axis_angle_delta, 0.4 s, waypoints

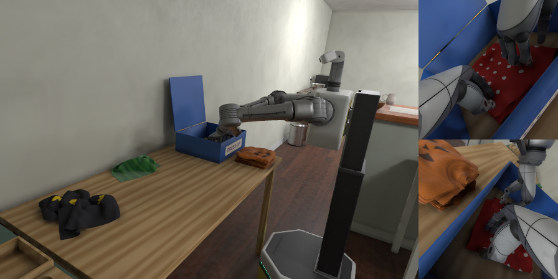R 646 -85 821, 0 -19 -98, 0 98 -19, 44, tips 14 20 134, 25 81 136, 6 81 135, -11 82 132. L 663 77 811, -9 3 -100, -95 31 9, 7, tips 17 -39 135, 25 -62 135, 6 -61 136, -12 -62 132. Base. Camera -93 1580 1426, 45 -84 -31, -87 -49 7

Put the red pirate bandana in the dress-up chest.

right position: 0.0 -1.1 0.1; rotation: -0.99 0.17 0.00 1.5; gripper: 4.5; thumb: 0.0 0.0 0.0; index: 0.0 0.0 0.0; middle: 0.0 0.1 -0.1; ring: 0.0 0.0 0.0
left position: 0.0 0.0 0.0; gripper: 0.7; thumb: 0.0 0.0 0.0; index: 0.0 0.0 0.1; middle: 0.1 -0.1 0.0; ring: 0.0 0.0 0.0
base: 0.0 0.0 0.0
